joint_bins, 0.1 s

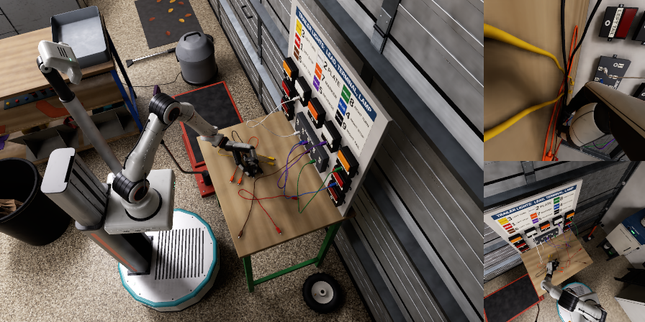R joints -49 44 114 -113 76 64, 563 195 16, 29 -82 -49, 94 33 0, 0, tips 21 53 176, 23 81 178, 9 62 97, -14 57 87, -30 57 78. Torso joints 578. Base. Camera 557 -707 1564, -2 53 -85, 100 -5 -5

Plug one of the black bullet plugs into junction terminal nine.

129 122 131 129 127 125 0 128 127 128 128 128 128 128 128 127 128 128 127 128 128 127 128 128 128 128
